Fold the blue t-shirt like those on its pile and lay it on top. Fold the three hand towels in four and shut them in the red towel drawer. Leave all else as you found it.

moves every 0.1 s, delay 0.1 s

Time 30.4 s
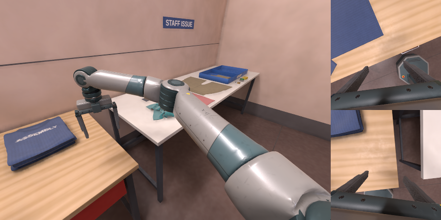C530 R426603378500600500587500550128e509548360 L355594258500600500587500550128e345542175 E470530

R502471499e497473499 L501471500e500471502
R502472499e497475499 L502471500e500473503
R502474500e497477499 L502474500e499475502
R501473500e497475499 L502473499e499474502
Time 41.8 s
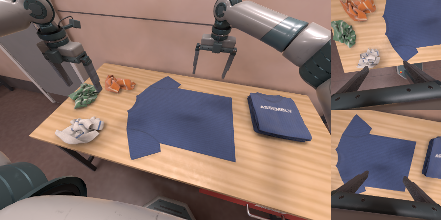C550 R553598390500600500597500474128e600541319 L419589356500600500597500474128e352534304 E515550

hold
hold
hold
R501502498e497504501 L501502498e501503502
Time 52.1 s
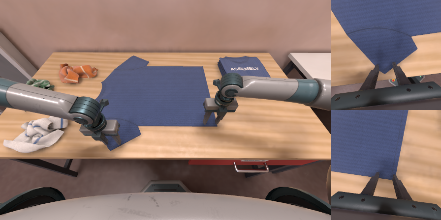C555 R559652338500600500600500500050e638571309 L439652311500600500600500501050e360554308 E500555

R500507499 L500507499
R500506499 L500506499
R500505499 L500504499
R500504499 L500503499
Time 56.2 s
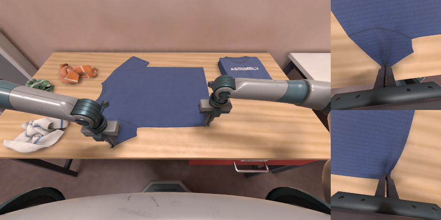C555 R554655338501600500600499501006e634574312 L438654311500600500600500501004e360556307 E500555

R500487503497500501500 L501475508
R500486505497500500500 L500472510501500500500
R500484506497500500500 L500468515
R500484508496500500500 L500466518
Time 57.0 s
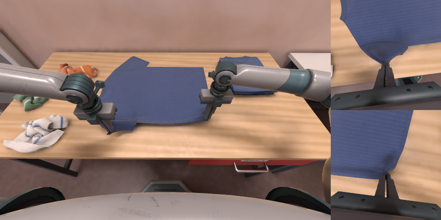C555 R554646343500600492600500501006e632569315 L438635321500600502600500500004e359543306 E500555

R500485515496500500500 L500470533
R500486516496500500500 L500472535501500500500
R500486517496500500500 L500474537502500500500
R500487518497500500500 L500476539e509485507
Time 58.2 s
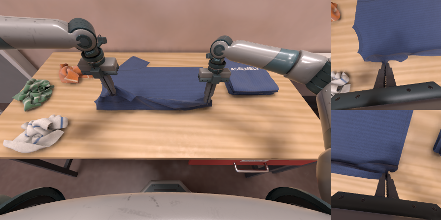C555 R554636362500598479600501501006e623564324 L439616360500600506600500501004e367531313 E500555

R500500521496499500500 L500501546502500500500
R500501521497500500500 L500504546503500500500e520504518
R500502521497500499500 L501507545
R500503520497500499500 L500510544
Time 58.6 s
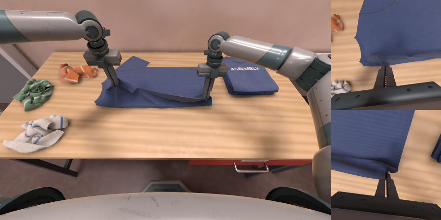C555 R554636369500597474600501501006e617564327 L439617375500600507600500501004e372532318 E500555

R499505519496500500500 L500513542502500501500
R500506519496500500500 L500515541
R500508518496500500500 L500518540503500500500
R500509517497500500500 L501520538503500500500e524517518
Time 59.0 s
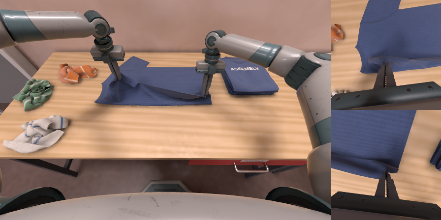C555 R554638375500595470600501501006e611565331 L439621389499600508600500501004e379535324 E500555

R500510516497500500500e474503512 L500522536e525517516
R500511515497500500500 L500524534e525517516
R500512514497500500500 L500527531502500500500
R500513513497499500500 L500529528
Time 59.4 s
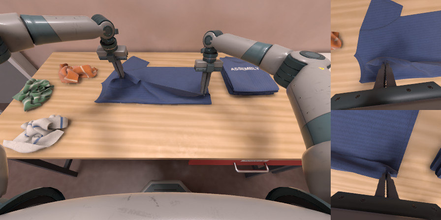C555 R554641381499594466600501501006e604566334 L439629401500600510600500501004e386540329 E500555

R500514511497499499500 L500531525503500500500
R500514510497500499500 L500531523
R500514508497500499500 L500531519
R500513507497500500500 L500529516502500501500
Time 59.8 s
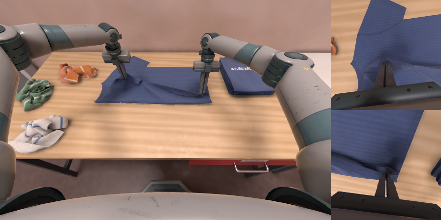C555 R554646385500592462600500501006e596568336 L438639410500599511600500501004e393547333 E500555

R500512505497500500500 L500526512502500501500
R500510503 L500523508
R500509501498500500500 L500518506
R500507500 L500515503501500500500
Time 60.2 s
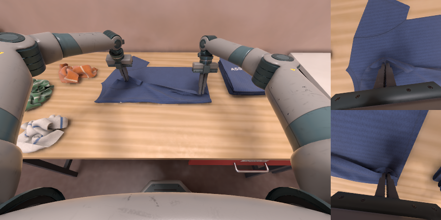C555 R554650387500591458600501501006e589571338 L439648414499599513600501501004e397553335 E500555

L500509501
hold
hold
L500499499
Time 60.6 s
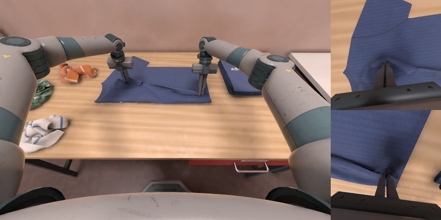C555 R554652387500591458600501501006e587572338 L438651415499599513600500501004e399556335 E500555

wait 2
R501497496 L500496495499500500500e504497502
R501496493499500500500 L500492490498500500500
R501493490 L500486484497500500500
R501492487 L501482480496500500500
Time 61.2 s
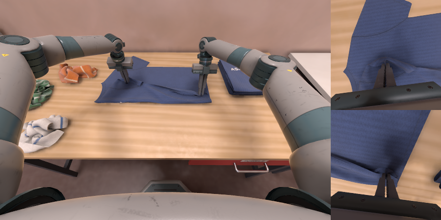C555 R554651386500590457600501501006e588572338 L438650413499599512600501501004e398555335 E500555

R501490484499500500500 L501479475494500500500
R501489482498500500500 L500477471493500500500
R501489481 L500475469493500500500
R501489481498500500500 L500475469492500500500
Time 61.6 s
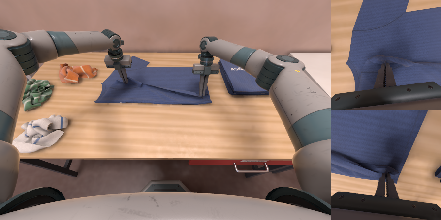C555 R554649382500590456600500501006e593571337 L439644406499600507600501501004e394551333 E500555

R501489481498500500500 L500476468492500499500
R501489481498500500500 L501476469492500499500e493486496
R501490481498500500500 L500476469492500500500
R501490481498500500500 L500477469492500500500
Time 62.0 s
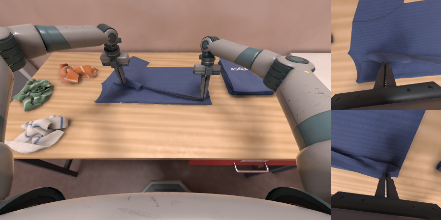C555 R554646376500589455600500501006e598571335 L439637396500600499600500501004e390547331 E500555

R501490481498500500500 L500477468492500500500
R501491481497500500500 L500478467492500500500
R500491480497500500500e507498498 L501477465492500500500
R500491479497500500500e507496499 L501477463492500500500
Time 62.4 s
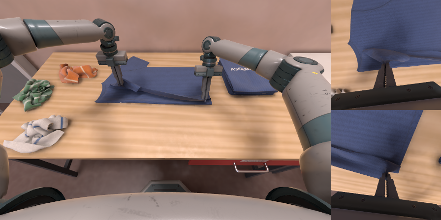C555 R554643370500588453600500501006e603570333 L439630386500600490600500501004e386542329 E500555

R500490479497500500500e508495498 L500477461492500500500
R500490478497500500500 L500476461492500500500
R500490478496500500500e507495498 L500476461492500500500e491486493
R501491479e508489498 L500477462492500500500
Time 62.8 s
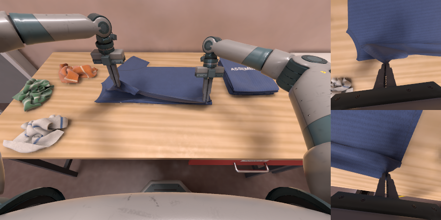C555 R554640364501587450600500501006e606568332 L439622375500598482600500501004e382538326 E500555

R500492480496500500500 L500479464492500500500
R500492482 L500481466492500500500
R500494484497500500500 L500483471492500500500
R501494487497500500500 L501486476492500500500
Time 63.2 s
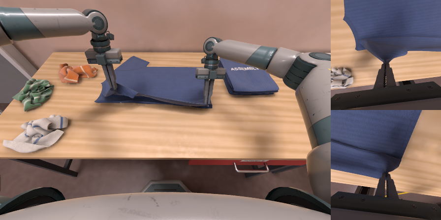C555 R554637358501585447600500501005e610565331 L439616363500597474600500501004e378534323 E500555

R501496491497500500500 L501490482492500500500
R500497494496500500500 L501494488493500500500
L500498494493500500500
R500499498496500500500 L500501499494500500500
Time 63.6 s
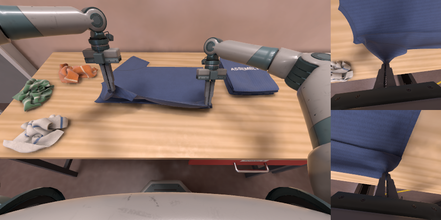C555 R554636356501583444600500501005e611565331 L439613358500594466600500501004e378533323 E500555

R500500500e492499504 L500504502494500500500
R500502501497500500500e490497505 L500506505494500500500
R500502503497500500500e488496506 L500509507494500500500
R500503504497500500500e487495507 L500511510495501500500
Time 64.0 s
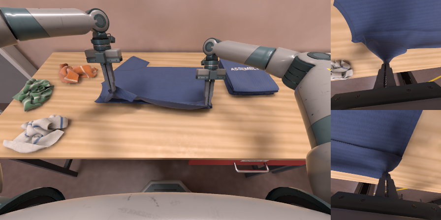C555 R554637356501581441600500501005e609565332 L439614359501591460600500501004e380535325 E500555

R500503506497500500500 L500515513495501500500
R500504508 L500517516495500500500
R500504509498500500500 L500520520495500500500
R501506510498500500500 L500522523495500500500
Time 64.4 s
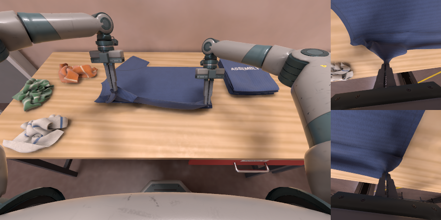C555 R554638358501579438600500501005e605564333 L439619364501589454600500501004e386539329 E500555

R500507511497500500500 L500523524495500501500
R501506511 L500522524496500501500
R500505510498500500500 L500519521497500501500e535518516
R500504508 L500515517
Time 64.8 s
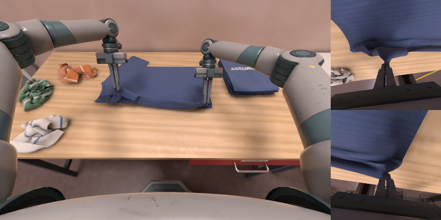C555 R554640362501577436600500501005e600566335 L439626372501586448600500501004e395546334 E500555

R500502505 L500510510499500500500
L500505505
hold
hold
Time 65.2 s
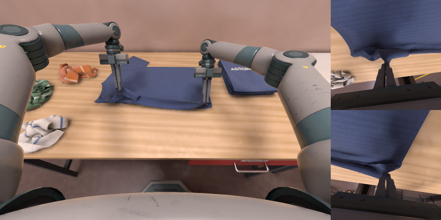C555 R554641364501576435600500501005e597567336 L439630375501585447600500501004e402550337 E500555

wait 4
R500499498 L500498498
R500498497 L500494493501500500500
R500497495 L500489487502501500500
R500496492501500500500 L500483480503501500500
R500495489502500500500 L499479473504500500500
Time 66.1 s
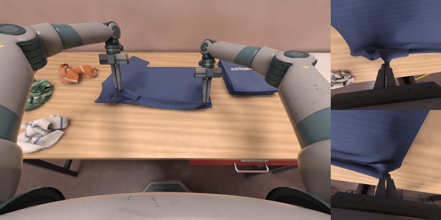C555 R554641363501576436600500501005e597567336 L439629374500585448600500501004e400549336 E500555

R500494487503500500500 L499476467505500500500
R500494487 L499476463506500500500e465477480
R500494486503500500500 L500477461506500500500
R500495486 L500479460506500499500
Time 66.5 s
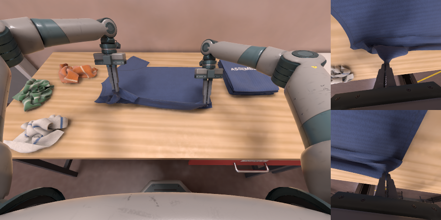C555 R554640360501578438600500501005e602565334 L438623365500588453600500500004e389542330 E500555

R500496486503500500500 L500483460506500499500
R500497487 L500487461506500499500
R500497487503501501500 L500492461506500500500
R500498487503501501500 L500497460506500500500
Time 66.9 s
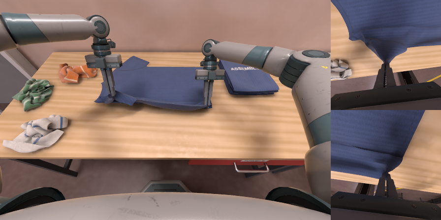C555 R554638356501580440600499501005e607564333 L438617353500592460600500500004e378536323 E500555

R500499486503500501500 L500502458507500500500e478495481
R500499485503500500500 L500507456507500500500
R500499485503500500500 L500510455507500500500
R500499486503500500500 L500512457507500500500
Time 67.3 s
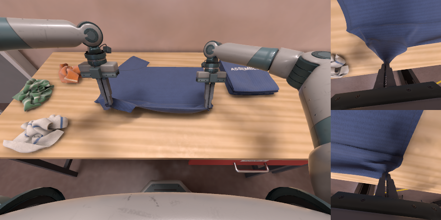C555 R554638352500582443600500501005e611564330 L438617340500594467600500500004e369534316 E500555

R501499488503500500500 L500512463507500499500
R501499491 L500510470507500499500
R500499494502500500500 L501507480
L501503489503500500500
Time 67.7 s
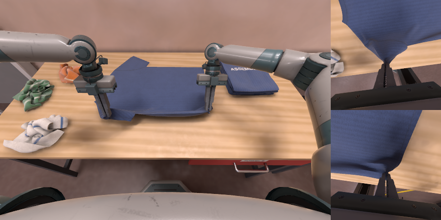C555 R554638349500584445600500501005e615563329 L438621328500597475600500500004e363536310 E500555

hold
hold
hold
hold
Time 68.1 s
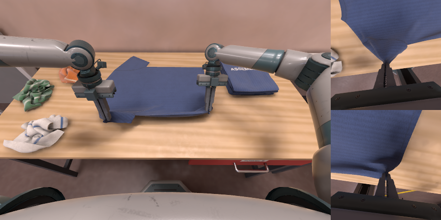C555 R554639348501584446600500501005e616563328 L439622326500597478600500500004e362536309 E500555

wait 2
L500499499
hold
R501500499 L500498500
R501499500 L500497502499500500500
R501498502499500500500 L500493509498500500500
R501497504 L500489517496500500500
R500496508498500500500 L500485527495500500500e514493513
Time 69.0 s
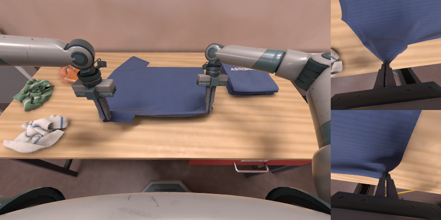C555 R554638348501584446600500501005e616563328 L438622327500597477600500500004e362536310 E500555

R500495510497500500500 L500482534495500501500e519491517
R500495512 L500480540495500501500e520491518
R500495513497500500500 L501479543495500500500e523492520
R500495513 L500480545495500500500
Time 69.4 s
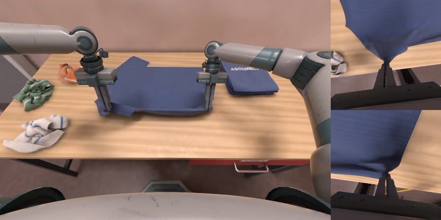C555 R554637351500583444600500501005e613563330 L438617337500596471600500500004e367533314 E500555

R500495514498500500500 L500481545495500500500
R500496513498500500500 L500485543495500500500
R500497513497500500500 L501490540496500500500
R501499512 L500497537496500501500
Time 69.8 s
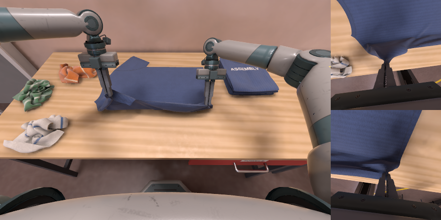C555 R554636356500581441600500501005e609563332 L438611351500594465600500501004e375532320 E500555

R500500512498500500500 L501503535496500501500
R500503512498500500500 L501509533496501501500
R500505511 L501515532496501500500e534514523
R500507511498500500500e478505509 L501520532496500500500
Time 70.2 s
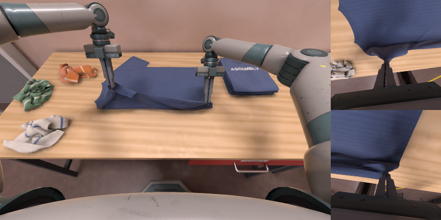C555 R554636360500579439600500500005e604564334 L438611363500591460600500501004e383534326 E500555

R501508512498500500500 L500524531496500500500
R500508512 L501526529496500500500
R500508511498500500500 L501527527496500500500
R500508509 L501527524497500501500
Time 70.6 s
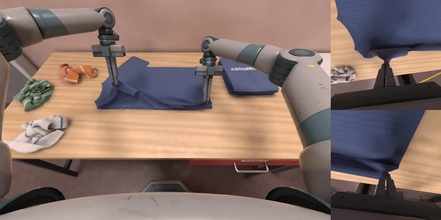C555 R554639364500578437600500500005e598565336 L438618374500589455600500501004e394540333 E500555

R500507509 L501527522
R500508508 L501527520
R500508508 L501527518
R501508508 L500529517
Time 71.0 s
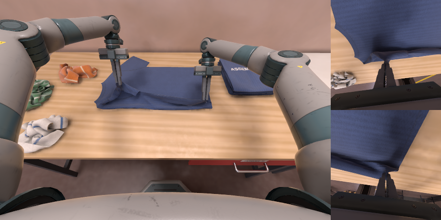C555 R554642368500577436600500500005e593567337 L439627381500587451600500501004e405548338 E500555

R500508507 L501529516502500500500
R500508506 L501529514
R500507505 L501526511
R500506504 L500522507
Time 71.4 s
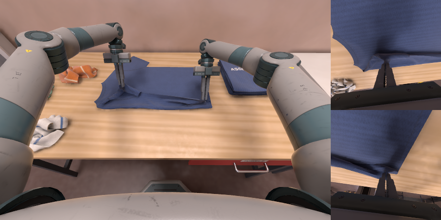C555 R554645371500577436600500500005e589569338 L439637387500588452600500501004e413556340 E500555

R500504503 L500517504
hold
hold
L500500498
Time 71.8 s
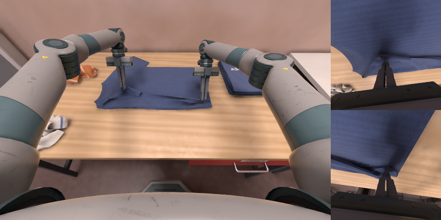C555 R554647372500577436600500500005e585571339 L439643390500588453600500501004e419561341 E500555

R500499498
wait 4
R500499497 L500498497
hold
L500498497
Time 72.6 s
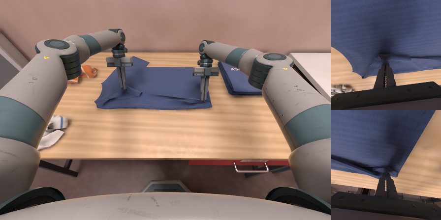C555 R554647372500577436600500500005e585571339 L439644390500588453600500501004e419561341 E500555

hold
hold
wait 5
R500499499500500500540 L500499497500500500540
L500499497500500500540
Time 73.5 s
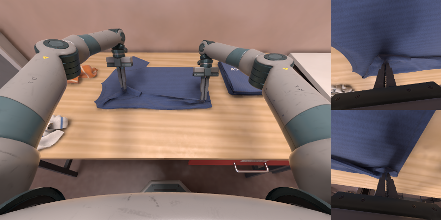C555 R554647372500577436600500500011e586571339 L439644390500588453600500501004e419561341 E500555

L500499497500500500533
hold
hold
hold
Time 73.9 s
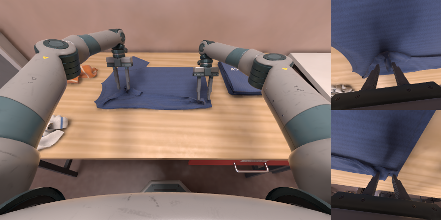C555 R554647372500577436600500500045e585571339 L439644390500588453600500501045e419561341 E500555

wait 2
R500497499501500500472 L500497500501500500472
R500494503503500500500 L500494503504500500500
R500490508507500500495 L500490508506501500506
R501485514511499500500 L500485514510501500500e493483500
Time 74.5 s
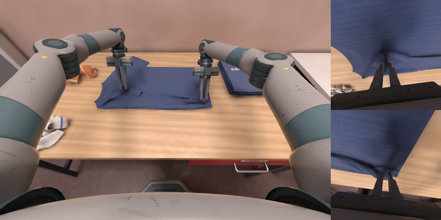C555 R554646373500578437600500500018e586570339 L439643390500589454600500501017e418561341 E500555

R501482518514499500521 L501482517512500499524
R502479521516500500500 L500479519514500500500
R502478523517500500500e517476498 L500478518515500499500
R502477524517500500500e516475497 L499477518516500500500
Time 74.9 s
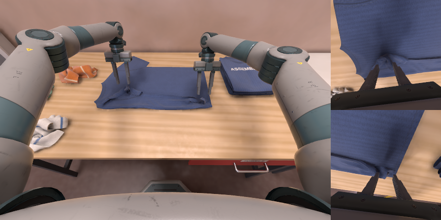C555 R555641379501586449600500501050e591565338 L439638396500594466600500500050e413554340 E500555

R502476524518500500500 L498477518516500500500
R503476524518500500500 L498478517516500500500
R503477524518500501500 L498478517515500499500
R504477524517500501500 L497479516515500499500
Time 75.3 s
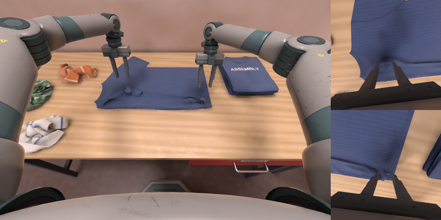C555 R556634387501594467600499501050e598557337 L439631403499599483600501500050e405546338 E500555

R504477524517500501500 L497478516515500499500
R505476524518500500500 L496479515516500500500
R505476523518500500500 L495478514516500500500
R506477523518500500500 L495479513516500500500e482485490
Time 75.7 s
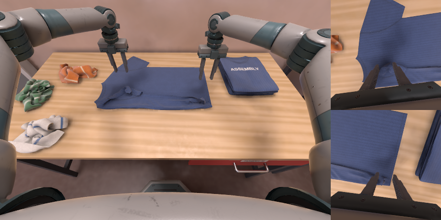C555 R557627395501599486600500501050e604551335 L437625408500600500600500500050e398541335 E500555

R506476523518500501500e515486493 L494479512516500500500e482484489
R507477523518500501500 L494480511515500499500
R507476523517500500500 L494480509515500499500
R507477522517500500500 L493481507515500499500
